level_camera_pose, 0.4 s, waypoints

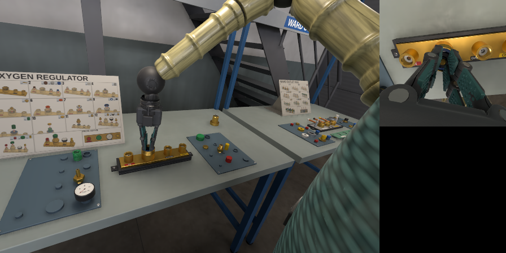R -104 362 543, 0 100 -1, 100 0 7, 13. Camera 1334, 6 45 89, 99 -14 0
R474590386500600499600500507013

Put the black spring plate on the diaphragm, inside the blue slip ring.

R474591386499600499600501507009
